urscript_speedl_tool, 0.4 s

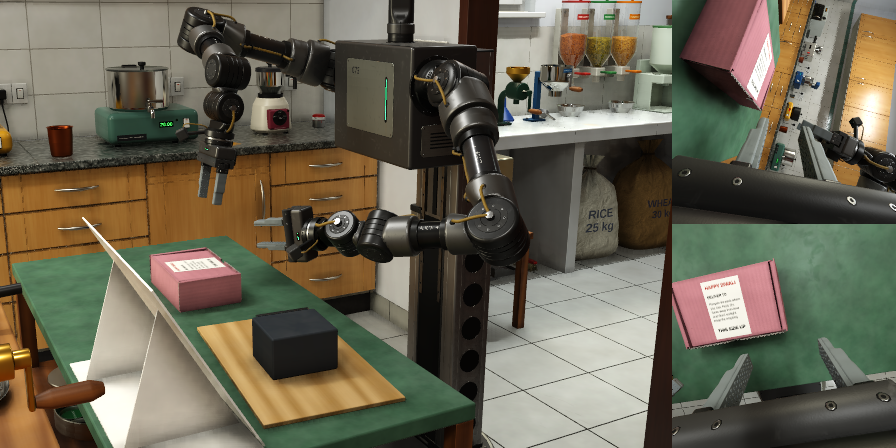R -289 430 1854, -17 98 -11, -50 1 87, 79. L -154 474 1688, -86 14 49, -12 -99 8, 37. Base. Camera 618, 0 26 97, 100 0 0

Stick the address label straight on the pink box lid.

speedl(in_tool([-0.020, 0.068, -0.048, -0.01, 0.09, -0.01]), a=5) # right
rq_move(71) # right
speedl(in_tool([0.014, 0.025, -0.051, 0.00, 0.00, 0.00]), a=5) # left
rq_move(116) # left
set_base([0.000, 0.000, 0.000])
